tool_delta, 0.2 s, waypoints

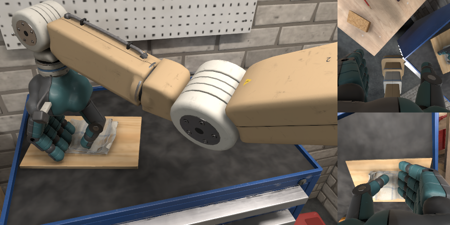R -201 455 484, 4 100 0, -100 4 3, 26, tips 0 -28 181, 43 24 184, 14 24 184, -14 24 184, -43 24 184. L -353 321 234, 0 100 0, 50 0 87, 156, tips 0 97 180, 43 -93 183, 14 -93 183, -14 -93 183, -43 -93 183. Camera 1456, 2 61 79, 100 -4 0

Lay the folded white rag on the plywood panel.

R500501507500500500501t500500500i500499500m500501500r500499500l500499500 L500499500
